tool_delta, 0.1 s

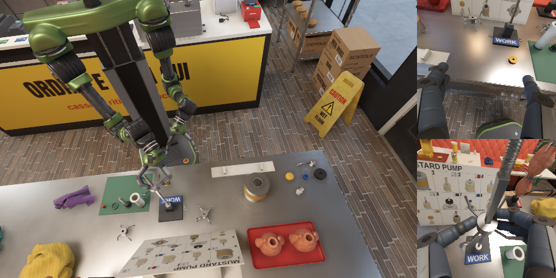R -273 730 283, -8 48 -88, -97 -22 -3, 24, tips 0 -22 129, 12 17 130, -12 21 131. L -222 918 565, 10 61 -78, -99 -1 -13, 126, tips 0 75 145, 12 -74 146, -12 -74 146. Base. Camera 1830, -7 82 57, 100 8 0

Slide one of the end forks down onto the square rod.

R448486529500500500498t500501500i500501500m500497498 L500500500t500500500i500500500m500500500 B500500500
